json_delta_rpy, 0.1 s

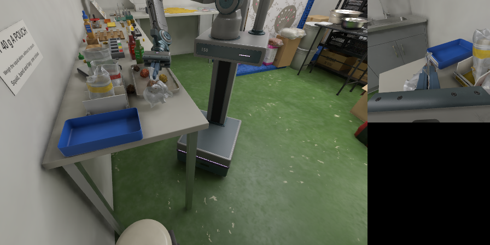R 514 -167 940, 91 29 -31, 30 -95 1, 3. Base. Camera 1029 191 1236, -69 -30 -66, -40 92 0

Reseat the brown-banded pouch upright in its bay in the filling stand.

{}
